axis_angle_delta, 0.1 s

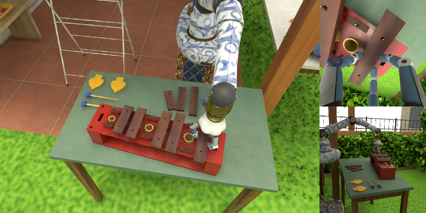R 671 47 155, 1 -3 -100, 13 99 -2, 41, tips 0 -36 147, 20 15 144, -20 15 144. Base. Camera 1113 -63 901, -60 -9 -79, -15 99 0

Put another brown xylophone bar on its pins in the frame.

position: 0.0 0.0 0.0; gripper: 2.7; thumb: 0.0 0.6 -0.2; index: -0.1 -0.4 -0.1; middle: 0.1 -0.4 -0.1
base: 0.0 0.0 0.0
